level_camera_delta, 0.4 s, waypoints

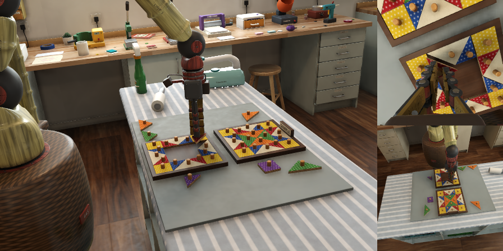R -10 527 1103, 0 100 -1, -8 -1 -100, 8. Base. Camera 597, -3 42 91, 100 7 0

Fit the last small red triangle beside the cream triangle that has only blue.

R501522500500501500492 B500500500
